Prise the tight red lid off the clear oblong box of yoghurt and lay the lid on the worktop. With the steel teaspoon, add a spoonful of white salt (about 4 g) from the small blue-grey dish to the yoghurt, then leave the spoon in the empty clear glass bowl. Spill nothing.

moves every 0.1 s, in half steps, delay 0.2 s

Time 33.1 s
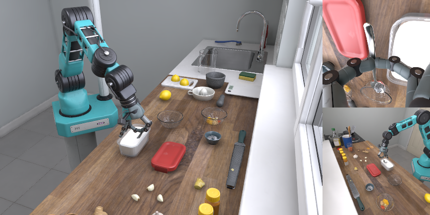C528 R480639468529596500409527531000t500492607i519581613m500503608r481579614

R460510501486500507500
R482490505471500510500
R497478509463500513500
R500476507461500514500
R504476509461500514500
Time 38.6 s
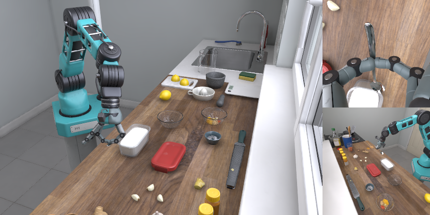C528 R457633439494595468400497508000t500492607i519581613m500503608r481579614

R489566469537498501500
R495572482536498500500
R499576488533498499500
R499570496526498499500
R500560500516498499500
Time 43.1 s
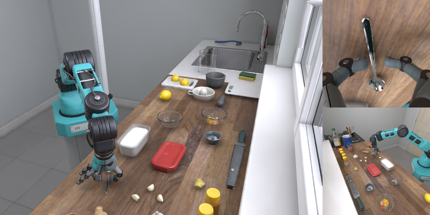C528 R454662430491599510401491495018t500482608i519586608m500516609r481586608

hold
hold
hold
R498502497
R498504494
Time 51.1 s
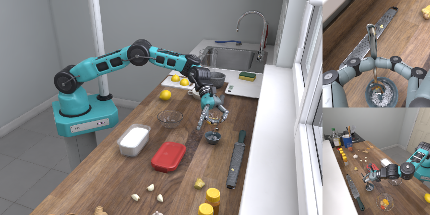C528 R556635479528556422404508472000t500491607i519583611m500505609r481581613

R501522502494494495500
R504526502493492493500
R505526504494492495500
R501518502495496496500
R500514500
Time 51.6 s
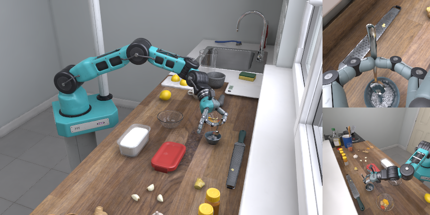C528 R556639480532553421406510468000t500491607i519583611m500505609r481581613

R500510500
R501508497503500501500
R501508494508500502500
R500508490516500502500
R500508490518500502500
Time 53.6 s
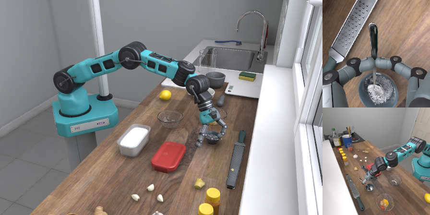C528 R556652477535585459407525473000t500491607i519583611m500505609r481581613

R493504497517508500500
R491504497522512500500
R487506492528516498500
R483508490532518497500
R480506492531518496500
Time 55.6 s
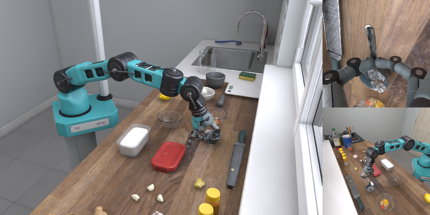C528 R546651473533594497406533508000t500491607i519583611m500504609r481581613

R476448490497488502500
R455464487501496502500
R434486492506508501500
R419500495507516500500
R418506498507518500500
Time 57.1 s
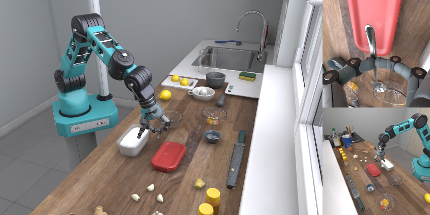C528 R498638469532595501408531524000t500491607i519583611m500504609r481581613

R420506496503506501500
R422512495503506501500
R428518494501504502500
R436522495495502503500
R460506501481500508500
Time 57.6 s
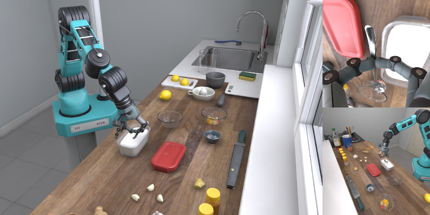C528 R476639468532595502409530530000t500491607i519583611m500504609r481581613

R485488506469500511500
R501476509465500512500
R504476509463500513500
R505476511463500513500
R505478511463500513500
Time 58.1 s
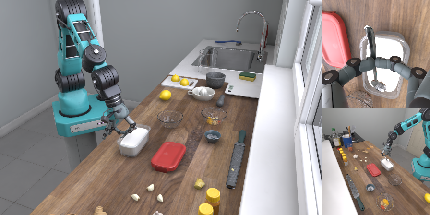C528 R467640468525595484408529526000t500491607i519583611m500504608r481581613

R505480514463502513500
R506480515463502513500
R507482517463500513500
R508484519463500513500
R507486522463500513500
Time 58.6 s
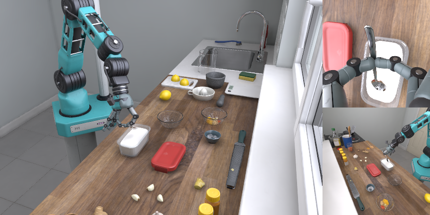C528 R468634470515587453405525517000t500491607i519583611m500504608r481581613

R507486522463500513500
R509488523463502513500
R510490525462502511500
R508492526462500511500
R507492524465500512500
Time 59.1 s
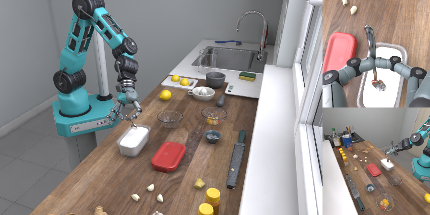C528 R470629475506567426402519509000t500491607i519583611m500504608r481581613

R506492520471500510500
R505494514478500507500
R503498508488500503500
hold
hold
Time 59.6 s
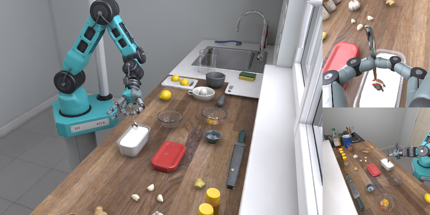C528 R471627480502544410401512504000t500491607i519583611m500504608r481581613

hold
hold
hold
hold
hold
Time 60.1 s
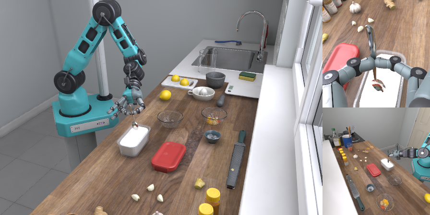C528 R471627481501543409401512504000t500491607i519583611m500504608r481581613

hold
hold
hold
hold
hold
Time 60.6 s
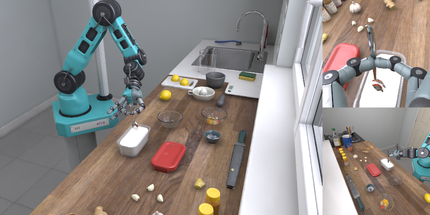C528 R471627481501543410401512504000t500491607i519583611m500504608r481581613

hold
hold
hold
hold
hold
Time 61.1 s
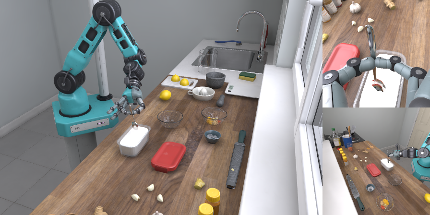C528 R471627481501543410401512504000t500491607i519583611m500504608r481581613

hold
hold
R494488487503500501500
R488480472508500502500
R483480454521500503500
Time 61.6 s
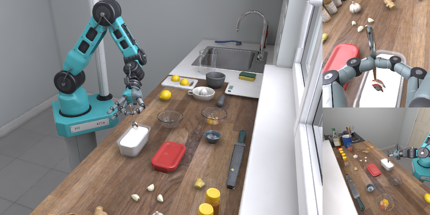C528 R471627481501543410401512504000t500491607i519583611m500504608r481581613

R482484442531500503500
R479490434537500504500
R480500431538498503500
R479508430538498503500
R477512431538498503500
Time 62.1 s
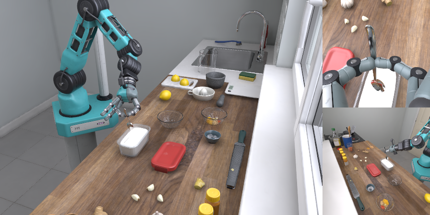C528 R467623469499560420401508506000t500491607i519583611m500504608r481581613

R477514434537498504500
R477518434536498502500
R478522435537498501500
R477522438538498503500
R477524441538498503500
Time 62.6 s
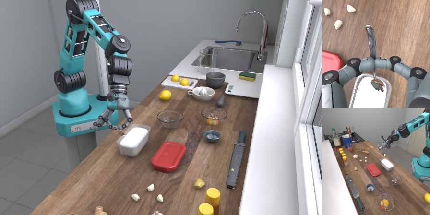C528 R462627451498583445400502507000t500491607i519583611m500504608r481581613

R477530441537498501500
R477536445537498501500
R481544450537498501500
R483556458537498501500
R487568467537498501500
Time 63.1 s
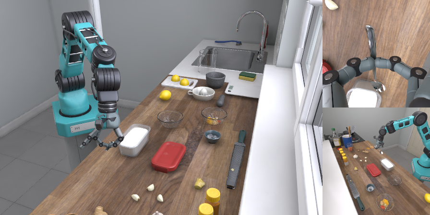C528 R456634436497597477400498505000t500491607i519583611m500504608r481581613

R495574479536498502500
R499576488534498501500
R499568496524498500500
R498558497514498500500i500499500m500495498
R503544501
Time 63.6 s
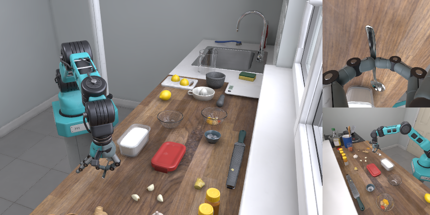C528 R454652429495599510400494501000t500491607i519583611m500504608r481581613

R500534500t500503499i500498501
R500522500
R500514500
R500506500
hold
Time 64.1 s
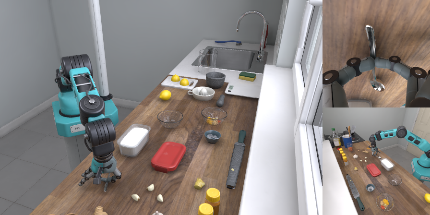C528 R454663429494599516400494500000t500491608i519581612m500504609r481581613

hold
hold
Ri500501500m500497498r500503497
Rt500498499i500502499m500503499
Rt500493500i500504497m500510500r500505495
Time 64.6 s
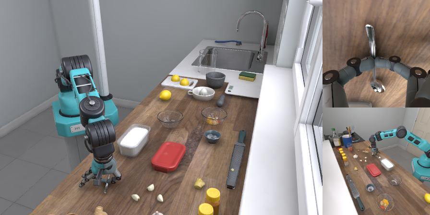C528 R454663429494599516400494500000t500491608i519581612m500504609r481581613

Rt500491501i500503497m500512500r500506494
Rt500491501i500503497m500510501
Rt500493501i500503497r500506495
Rt500494500i500502498r500503497
Rt500497499r500503497
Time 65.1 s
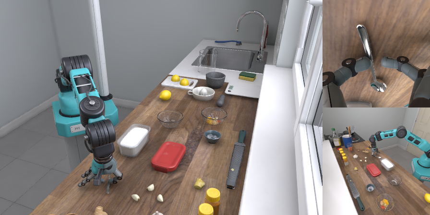C528 R454663429494599516400494500014t500484608i519584611m500514609r481583612

Rt500500499
Rt500502500i500502498r500503497
hold
Ri500502498
Ri500502498
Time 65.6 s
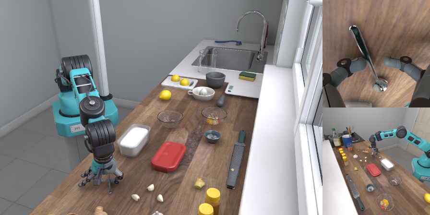C528 R454663429494599516400494500021t500481607i519583612m500516609r481584611

hold
Ri500502498
hold
hold
R501494502498494501500
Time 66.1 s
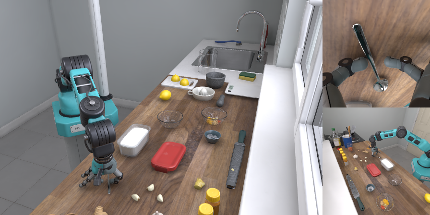C528 R454663429494599516400494500019t500482608i519581613m500516609r481584611

R503488501497486502500
R498490497494476502500
R488498493492472503500
R488502496494480502500
R496506498
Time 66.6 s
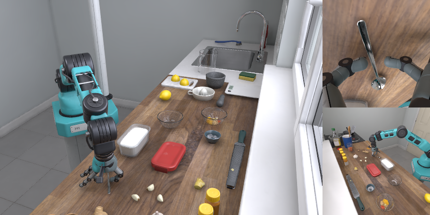C528 R454662429492599513401494491019t500482608i519580614m500516609r481584611

R500508500
R502508499
R500506500
R500504500
R498496501
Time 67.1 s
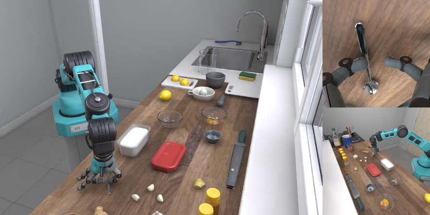C528 R453663428491599509402493482019t500482608i519580614m500516609r481584611

R501490502
R512490504497500502500
R522496504495498503500
R519506504495498503500
R506512501
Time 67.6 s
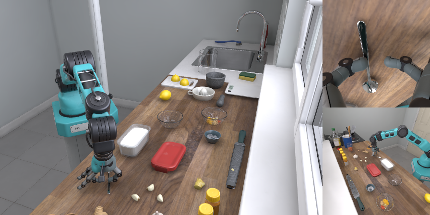C528 R453662428490599509402492482019t500482608i519580614m500516609r481584611

R501510502
hold
hold
hold
hold
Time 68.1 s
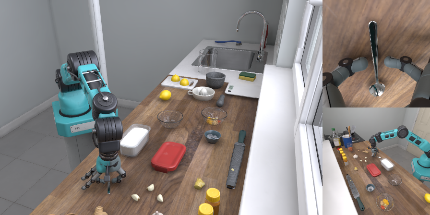C528 R456664429489599506402490482019t500482608i519580614m500516609r481584611

R498502504500502500500
R499504506
R499506503
R501506502
R500506500
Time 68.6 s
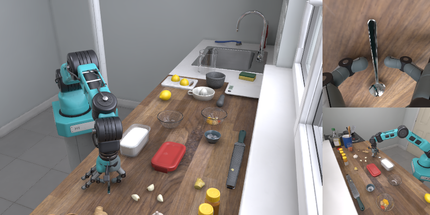C528 R456664430489599506402490483019t500482608i519580614m500516609r481584611

R500506500
R500508500
R500500500
hold
hold
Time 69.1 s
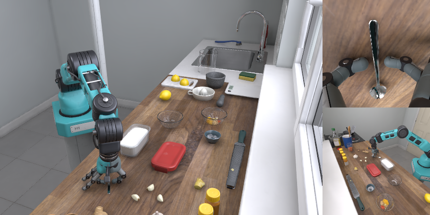C528 R456665430489599506402490483019t500483607i519580614m500516609r481584611

hold
hold
hold
R498500501t500503500i500506495m500497500r500503498
Rt500505500m500495500
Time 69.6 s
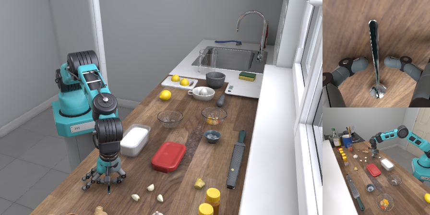C528 R456665430489599506402490483019t500482608i519580614m500516609r481584611

Rm500495500
Rt500504500i500503497m500495500
Rt500503500m500495500
Rt500503500m500495500
Rt500503500m500495500
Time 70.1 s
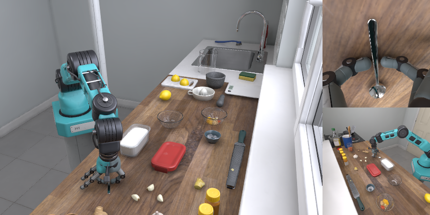C528 R456665430489599506402490483010t500487608i519585610m500511609r481586609

Rt500504500m500495500
Rt500503498i500502498m500494496r500499501
R500502500t500510492i500500499m500483486r500496504
Rt500516486i500498502m500475475r500495504
Rt500517486i500496503m500475476r500495504
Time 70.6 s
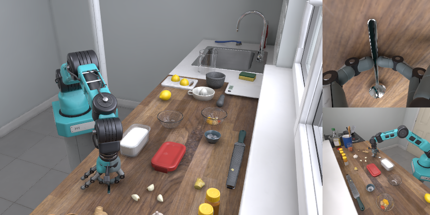C528 R456665430489599506402490483003t500489608i519583611m500507610r481586609

Rt500514491i500496503m500477481r500495504
Rt500512493m500479485r500495504
Rt500510494i500497502m500482487r500494504
Rt500507496i500499501m500485490r500497502
R500504500t500505497m500489493
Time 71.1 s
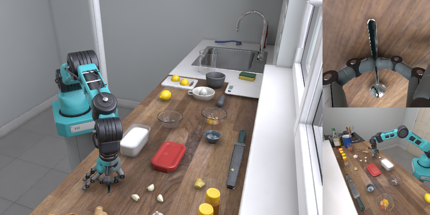C528 R456665430489599507402490483000t500491606i519578615m500505608r481579614

R500502500t500503499i500501499m500492496r500499500
Rt500500501i500504497m500496498r500501499
Ri500505496r500503498
Rt500501500r500504497
Rr500504497
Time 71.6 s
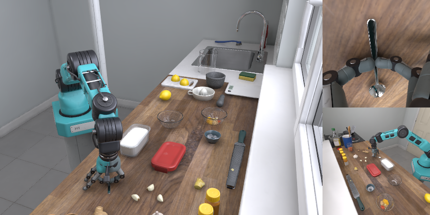C528 R456665430489599507402490483000t500491606i519577616m500505608r481575617

Ri500504497
R500498500
R500496500
R500488500
R500478500
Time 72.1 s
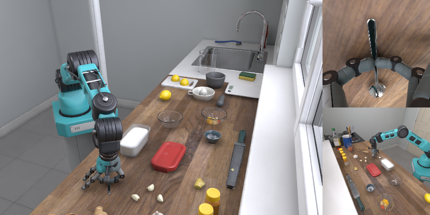C528 R456664430489599507402490483000t500491607i519582613m500505608r481580613

R500466500r500501499
R500456500t500502500m500496498
R501456502
R500464500
R500478500
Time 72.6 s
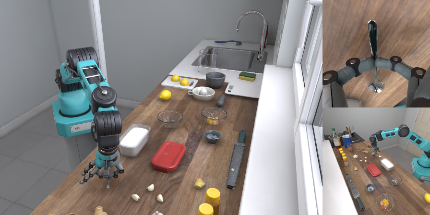C528 R456657430489599506402490483000t500491607i519583611m500505608r481580613

hold
hold
hold
R503480501
R509460503498500501500
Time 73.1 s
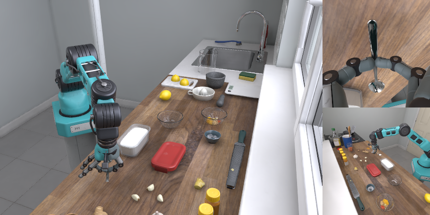C528 R456652430489599506402490483000t500491607i519583611m500505609r481581612

R533450514491498497500
R560454524483498492500
R576460533479496490500
R582472536477496491500
R586480538477496491500
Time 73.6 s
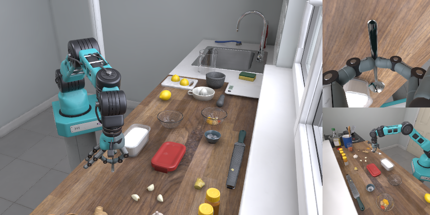C528 R462643433491600500402491482000t500491607i519583611m500505609r481581612

R588482540476496490500
R586482541476494490500
R586480541476494490500
R586482541476496490500
R584482542474496491500
